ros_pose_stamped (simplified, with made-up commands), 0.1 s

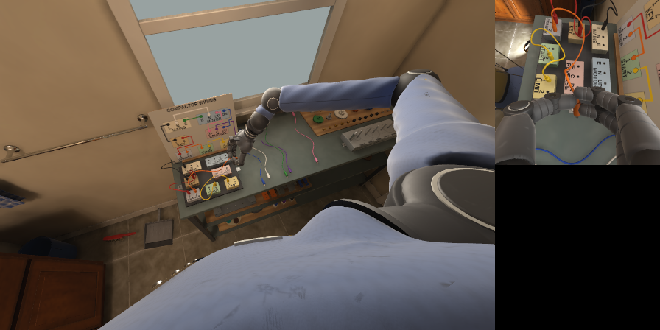R 620 -120 981, 5 50 -87, 100 -1 5, 0, tips 0 -13 158, 15 3 159, -15 13 161. Base. Head -19 58. Camera 122 -31 1734, 49 -17 -85, -33 -94 0
pose: {position: {x: 0.6200, y: -0.1197, z: 0.9805}, orientation: {x: -0.681, y: -0.685, z: -0.199, w: 0.164}}
gripper: {position: 0.0000}
thumb: {thumb_x: 0.0000, thumb_y: -0.0133, thumb_z: 0.1581}
index: {index_x: 0.0152, index_y: 0.0030, index_z: 0.1593}
middle: {middle_x: -0.0152, middle_y: 0.0127, middle_z: 0.1608}
base: {forward: 0.0000, left: 0.0000, turn_left: 0.000}
head: {pan: -0.335, tilt: 1.017}

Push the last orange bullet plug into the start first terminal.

pose: {position: {x: 0.5979, y: -0.0825, z: 1.0160}, orientation: {x: -0.676, y: -0.642, z: -0.281, w: 0.229}}
thumb: {thumb_x: 0.0000, thumb_y: 0.0065, thumb_z: 0.1442}
index: {index_x: 0.0152, index_y: -0.0123, index_z: 0.1486}
middle: {middle_x: -0.0152, middle_y: -0.0073, middle_z: 0.1489}
base: {forward: 0.0001, left: 0.0001, turn_left: 0.000}
